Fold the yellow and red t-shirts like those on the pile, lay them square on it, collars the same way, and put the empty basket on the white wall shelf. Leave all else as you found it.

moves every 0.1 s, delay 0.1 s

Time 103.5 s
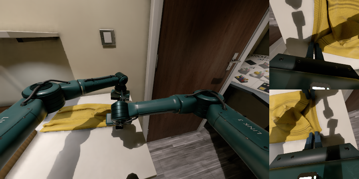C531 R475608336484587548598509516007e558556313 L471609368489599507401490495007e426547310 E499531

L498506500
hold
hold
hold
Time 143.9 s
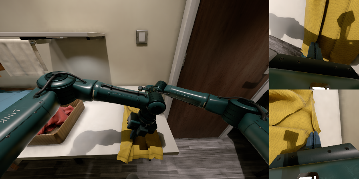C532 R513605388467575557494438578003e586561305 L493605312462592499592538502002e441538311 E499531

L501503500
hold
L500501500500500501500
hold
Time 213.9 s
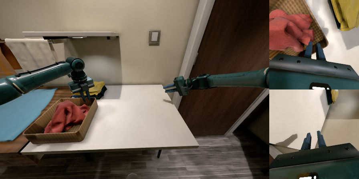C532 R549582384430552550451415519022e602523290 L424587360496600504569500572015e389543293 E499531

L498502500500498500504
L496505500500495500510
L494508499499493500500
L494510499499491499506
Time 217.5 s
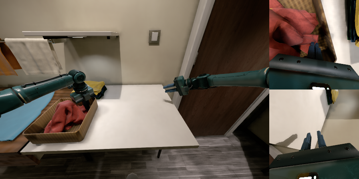C532 R549582384430552550451415519022e602522290 L421603359497600502556500583002e388549292 E499531

hold
hold
hold
hold
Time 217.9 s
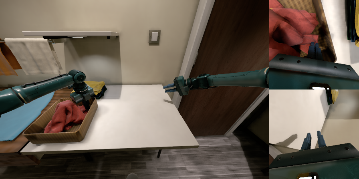C532 R549582384430552550451415519022e602522290 L421603359497600502556500583002e388549292 E499531

hold
hold
L499491498500502501500
L498480497501503502500
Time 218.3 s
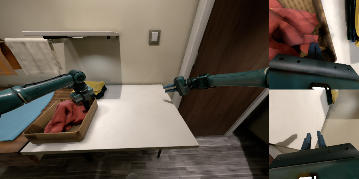C532 R549582384430552550451415519022e602522290 L421603359497600502556500583002e388549292 E499531

L497469495502504503500
L496465493503505503500
L496464491504506504500e492482491
L495466490504507506500
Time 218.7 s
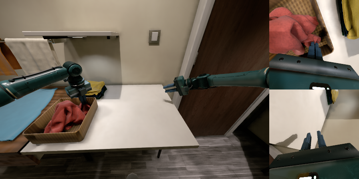C532 R549582384430552550451415519022e602522290 L420590357493600506561499579002e385545290 E499531

L495467487506508507500
L494470485508508508500
L493471483509509508500
L494471482508509508500
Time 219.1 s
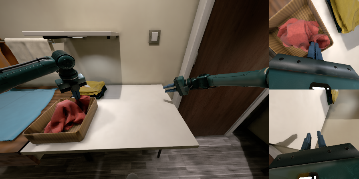C532 R549582384430552550451415519022e602522290 L418577351484597518570499571002e381538285 E499531

L494470483508509508500
L494470485508509509500
L494469487509509508500
L495468490509509507500e492490485
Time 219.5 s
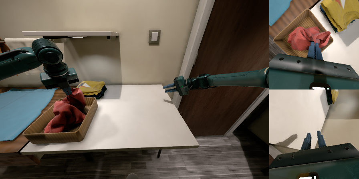C532 R549582384430552550451415519022e602522290 L415564344476591532579500561002e376535278 E499531

L496466492510508506500e493488485
L496464493510508505500e494490486
L496463493510508505500
L495462493510509505500
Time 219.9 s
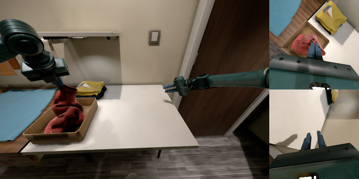C532 R549582384430552550451415519022e602523290 L413550340474583548586498550002e373531271 E499531

L496462494510509505500
L496461495510508505500
L497461496510508505500
L498461496510509505500
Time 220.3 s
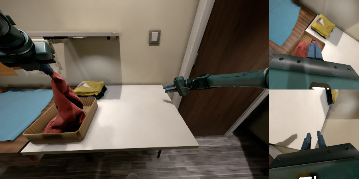C532 R549582384430552550451415519022e602523290 L412533338475573563592498539002e371529266 E499531

L498461497510509505500
L499461498510508505500
L500461498510508503500e500492493
L500461499509508502500e500491493
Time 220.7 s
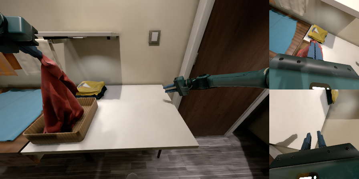C532 R549582384430552550451415519022e602523290 L411517336479561576596500527002e370527263 E499531

L499461499508508501500
L500462499508508501500
L501462499509508501500
L500462499509507502500
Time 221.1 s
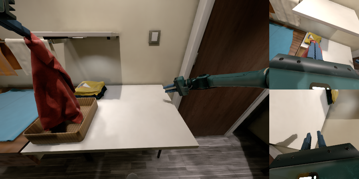C532 R549582384430552550451415519022e602523290 L411501336487551585599499515002e370524261 E499531

L500461499508507502500
L500462499508508501500
L501461499508508501500
L502460499507507500500e506488501
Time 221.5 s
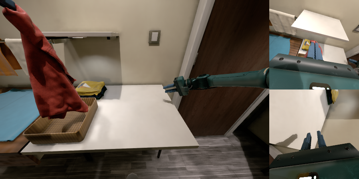C532 R549582384430552550451415519022e602523290 L411484335496540591600500504002e372521262 E499531

L506457500507507500500e509483503
L509455501506507500500
L512456501506507500500
L514461501506507499500
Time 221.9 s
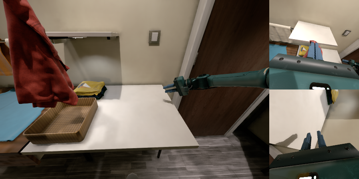C532 R549582384430552550451415519022e602523290 L414466335506532594600500494002e376514264 E499531

L516470501506507499500
L517481501505507500500
L520490501504506500500
L522496501502506500500
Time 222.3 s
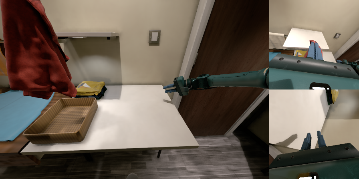C532 R549582384430552550451415519022e602523290 L420454335516525596599500484002e381508267 E499531

L525498501501506500500
L528499501501506499500e506495504
L532499501501506499500
L535499501501506500500
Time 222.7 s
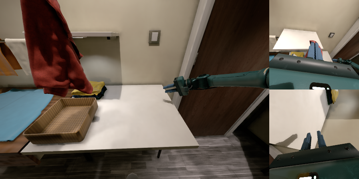C532 R549582384430552550451415519022e602523290 L432454336524523594597500476002e384507269 E499531

L538499502501506500500
L541499502501506500500
L544499502501506500500
L546500502501506499500e518490510
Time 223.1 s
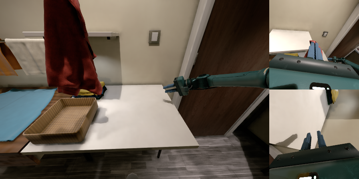C532 R549582384430552550451415519022e602523290 L448453336531522592595500468002e389504274 E499531

L546500502501505499500e519489509
L543500501501505500500e520490509
L536499501501505500500e518492508
L527500501
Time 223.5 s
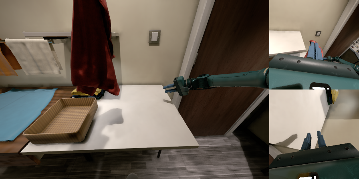C532 R549582384430552550451415519022e602522290 L467453337538521590592500461002e397500278 E499531

L515500501
L505500500500501500500
hold
hold
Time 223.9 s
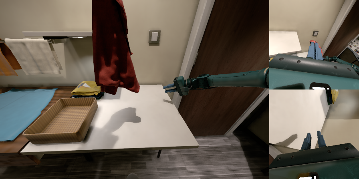C532 R549582384430552550451415519022e602523290 L472453337540521589591500459002e401498280 E499531

hold
hold
hold
hold
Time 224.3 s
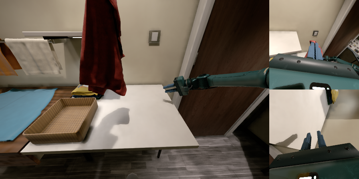C532 R549582384430552550451415519022e602523290 L472453337540521589591500459002e401498280 E499531

hold
hold
hold
hold
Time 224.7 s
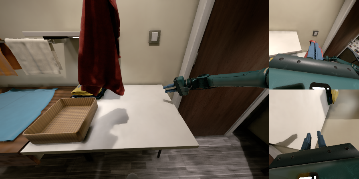C532 R549582384430552550451415519022e602523290 L472453337540521589591500459002e401498280 E499531

hold
hold
hold
hold
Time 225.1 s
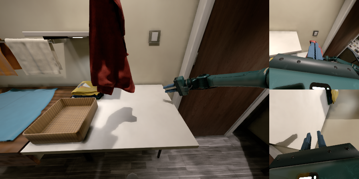C532 R549582384430552550451415519022e602523290 L472453337540521589591500459002e401498280 E499531

hold
hold
hold
hold
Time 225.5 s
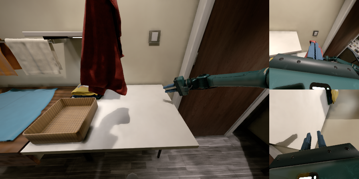C532 R549582384430552550451415519022e602523290 L472453337540521589591500459002e401498280 E499531

hold
hold
hold
hold
